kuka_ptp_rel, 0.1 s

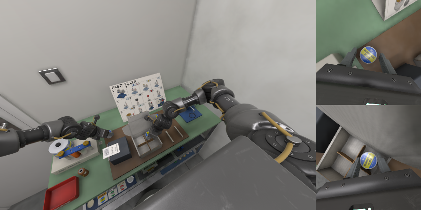R joints 71 40 -106 114 -39 -34 -80, 475 -157 55, 33 33 -88, 72 -69 0, 46. L joints 85 18 -124 82 -28 -11 -71, 622 93 54, 34 -32 -88, -69 -72 0, 66. Torso joints 862. Base. Camera 122 -39 710, 62 -33 -71, -47 -88 0

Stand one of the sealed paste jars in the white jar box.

R: PTP_REL {A1 -0.01, A2 0.08, A3 0.01, A4 -0.09, A5 0.09, A6 0.10, A7 -0.16}
R: GRIP(61.3)
L: PTP_REL {A1 0.01, A2 -0.08, A3 0.02, A4 -0.07, A5 -0.04, A6 0.00, A7 0.03}
L: GRIP(25.8)
